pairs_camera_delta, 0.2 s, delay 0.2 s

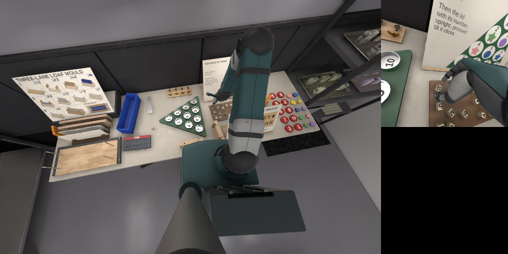R 174 -175 963, -24 53 82, 36 -73 58, 20, tips 15 22 124, 15 72 126, 6 43 74. Base. Head -3 68. Camera 893, 0 -37 -93

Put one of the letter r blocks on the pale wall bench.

position x=+5 y=+2 z=+10 rotation rx=+0.1 ry=+0.1 rz=+0.1 thumb thumb_x=+0 thumb_y=+0 thumb_z=+0 index index_x=+0 index_y=-1 index_z=+0 middle middle_x=+0 middle_y=+0 middle_z=+0 | base forward=+0 left=+0 turn_left=+0.0
